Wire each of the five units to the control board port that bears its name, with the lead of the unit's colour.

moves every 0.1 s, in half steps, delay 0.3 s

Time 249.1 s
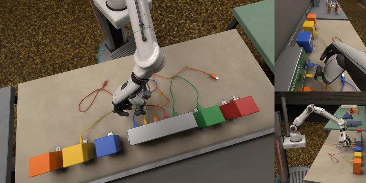C571 R492652274520585451403525504014t525541655i524592657m509561606r486557594l470555584e484547398

R501502528504534507500
R500504526503536505500
R500504526503536505500
R500504526503536505500
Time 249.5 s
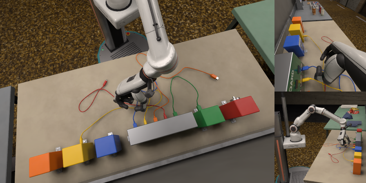C571 R491651280506586450406522527014t525541655i524592657m509561606r486557594l470555584e487550397

R500506526503536505500
R499508524503536505500
R499508524503536505500
R499508524503534505500
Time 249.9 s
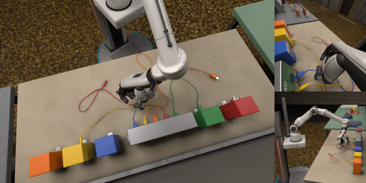C571 R490653286487588453418517554014t525541655i524592657m509561606r486557594l470555584e492557392

R499508524503534505500
R499508524503534505500
R497510525503536505500
R497510525503536505500
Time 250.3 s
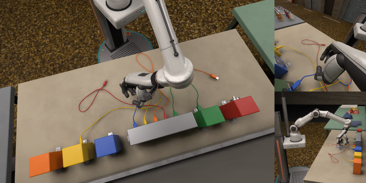C571 R489654292473588461435513574014t525541655i524592657m509561606r486557594l470555584e494565387

R496510528503534505500
R496512528503534505500
R496512531503534505500
R495512529504528502500
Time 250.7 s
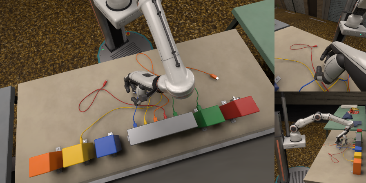C571 R488656297462588470454510588014t525541655i524592657m509561606r486557594l470555584e495573383

R495510526502522503500
R498508523502518503500
R498504515501510502500
hold
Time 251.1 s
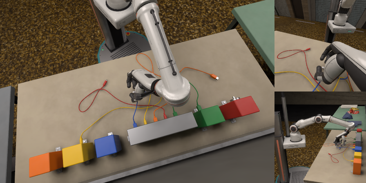C571 R487659304454587482475506597014t525541655i524592657m509561606r486557594l470555584e494580379

R498498504
hold
hold
hold
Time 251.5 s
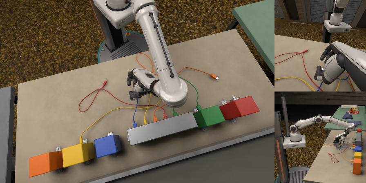C571 R486660307452586486481506598014t525541655i524592657m509561606r486557594l470555584e494581378

R497512502
R495526503
R494538501
R496542500
R496538500
R498530501
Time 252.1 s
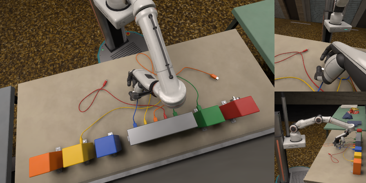C571 R486664307452586486481505598014t525541655i524592657m509561606r486557594l470555584e494583378

R507516503
R517504504
R522502505
R525502506
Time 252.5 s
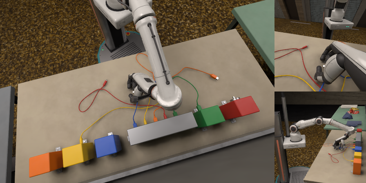C571 R485672306451586486481506598014t525541655i524592657m509561606r486557593l470555584e494587377

R526500505500500500500r499501502
R526498505
R520498506r500500501
R518498506
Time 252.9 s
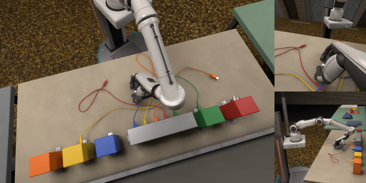C571 R489672307452587486481506598014t525541655i524592657m509561606r486557593l470555584e496588377

R514498503r500500499
R511498503
hold
hold
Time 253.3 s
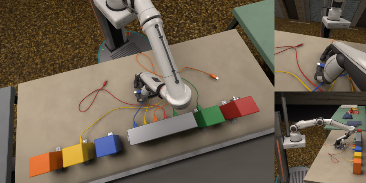C571 R495672308452587486481505598014t525541655i524592657m509561606r486557595l470555585e498591377

R499500503
hold
Rt500502500i500497500
R501500502t500505500i501495500
R504500500
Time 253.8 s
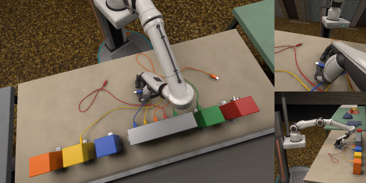C571 R496672308452587486481505598014t525541655i524592656m509561606r486557594l470555584e499591377

Ri501495500
Rt500502500i500495500
Rt500502500i500495500
Rt499503500i500495500
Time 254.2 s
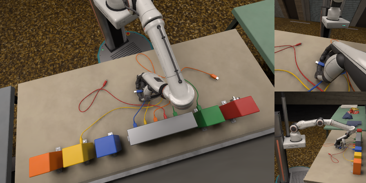C571 R497673308452587486481505598007t525546655i526587656m509561606r486557594l470555584e499593377

Rt499503500i500495500
R497498502t500504499i501495500
R485490502t501504498i501495498m500501499
R468482501500498500500t502515493i503486492m500500496r500501496l500501497
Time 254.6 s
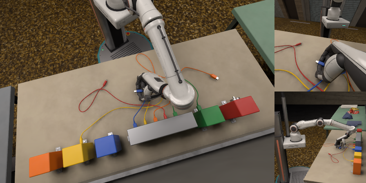C571 R497673308452587486481505598003t524548655i526582657m509561606r486557594l470555584e499592377

R449478501500486500500t503524488i504478486m500499495r500500496l501500496
R441484504500472500500t503522489i504479487m500500495r500500496l501501496
R445488506500466500500t503519491i503482489m500500495r500500496l501501496
R452492506500464500500t503521489i503479487m500500495r500500496
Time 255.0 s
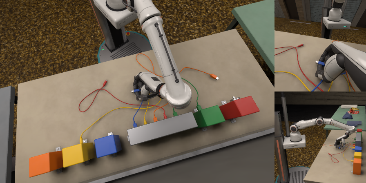C571 R490670307453587484476505597000t524551654i527580657m509561602r486558591l470556582e497585378

R455494504500464500500t504524487i505477485m500500496r500501496l500501497
R460494504500464500500t504526485i505474483m500500496r500501496l500501497
R462494503500464500500t504526486i505474483m500500496r500501496l500501497
R462496503500464500500m500500496r500501496l500501497
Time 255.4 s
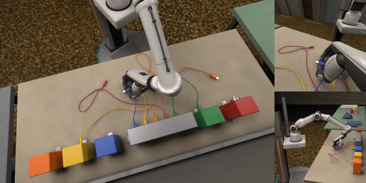C571 R480669307459587471451506587000t524551654i526580657m509561596r486557586l470557578e493568385

R462496503501464502500m500501496r500501497l500501497
R465496500501466502500
R465496500500466500500m500502498r499502498
R465498500500464500500
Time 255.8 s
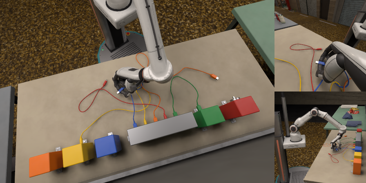C571 R473668307467586462432506573000t523551654i526580657m509562592r486559582l469558574e490558390

R464498499500464500500
R465498496500466500500
R464496494501466502500
R465498493500464500500
